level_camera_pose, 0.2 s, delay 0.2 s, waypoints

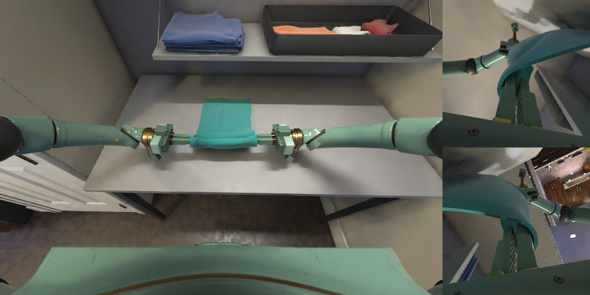R 112 447 334, -100 7 3, -4 -20 -98, 4. L -104 447 331, 100 6 -3, 1 21 98, 4. Base. Head 0 56. Camera 563, 0 83 56, 100 0 0
R528612333400507503496480402004 L474612333600506497501521598004 B500500500 E500500

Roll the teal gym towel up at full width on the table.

R528612333400507503494466406000 L474612333600507497500536593000 E501500
